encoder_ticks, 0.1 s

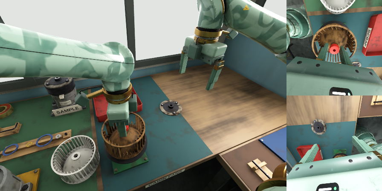R joints 112 75 -79 110 -135 144 -109, 409 -394 1101, 0 0 -100, -100 0 0, 110. L joints 130 -14 -116 80 151 -78 165, 414 -122 1006, 0 0 -100, 90 -44 0, 37. Torso joints 294. Base. Camera 158 -44 1340, 67 -39 -63, -50 -86 0
3321,2901,1152,3305,512,3687,811,110,3525,1888,727,2961,3762,1158,3923,37,294,0,0,2048

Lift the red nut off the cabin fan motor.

3320,2900,1152,3305,512,3686,811,110,3488,1906,770,2963,3713,1119,3769,37,294,0,0,2048
